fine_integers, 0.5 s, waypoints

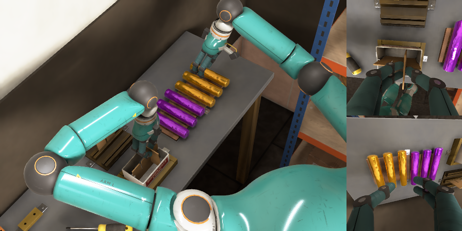R 618 59 148, 3 30 -95, -64 74 22, 38, tips 0 -28 145, 12 27 147, -12 27 147. L 396 287 111, -4 7 -100, 65 -75 -7, 2, tips 0 11 144, 12 -9 146, -12 -9 146. Base. Camera -278 298 1190, 58 -8 -81, -22 -97 -6
61777,5929,14843,-9997,28062,4200,3765,0,-2779,14512,1151,2696,14664,-1152,2696,14664,39612,28712,11106,-28733,-10728,189,229,0,1057,14408,1152,-873,14602,-1151,-890,14581,0,0,0

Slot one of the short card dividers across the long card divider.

61773,5893,14853,-9996,28061,4199,3734,0,-2804,14518,1152,2678,14616,-1151,2678,14616,38876,29556,13194,-29378,-10709,55,1266,0,1476,14461,1151,-1387,14603,-1152,-1441,14586,-3,0,-1
